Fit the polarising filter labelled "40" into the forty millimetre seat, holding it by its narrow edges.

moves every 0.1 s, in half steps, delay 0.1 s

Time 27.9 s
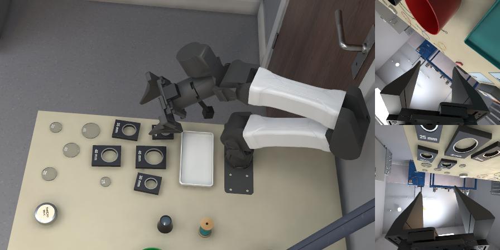C557 R499767428416551481532516407075 L493765261424547544483551416075

hold
R483498498499504496500
R454494493498510488500
R417496489495520478500
R377494491496532473479
R351500499499544470500
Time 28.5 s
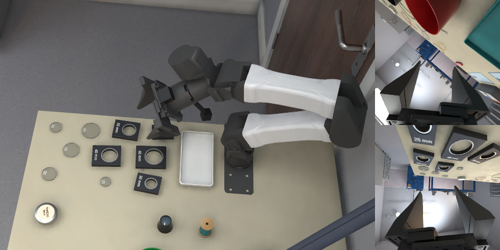C557 R496769425421557478534511407075 L493765261424547544483551416075

R338512502499552470500
R344538504500554464500
R363562502499554460500
R390570501498548463500
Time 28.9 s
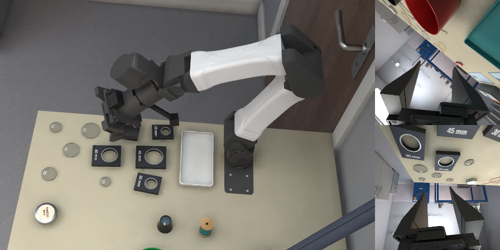C557 R475772422432572487522504403054 L493765261424547544483551416075

R423568500498542468500
R457554501498532476500
R484532503499522483500
hold
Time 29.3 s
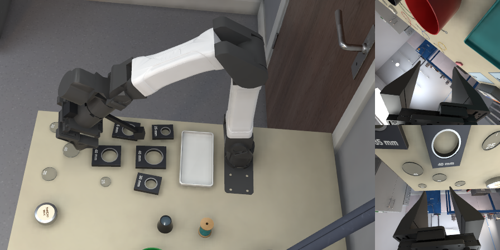C557 R459782421443582498504501400054 L493765261424547544483551416075

hold
hold
hold
hold
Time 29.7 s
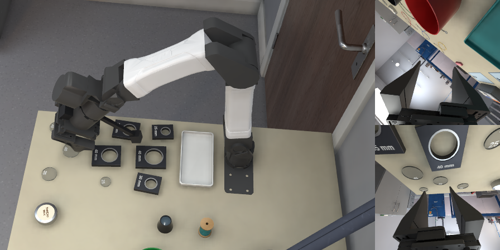C557 R459784421446584501499500400054 L493765261424547544483551416075

R494502499
R485506497496502498500
R475514497492504499500
R466526496486506498500
R462534494482508497500
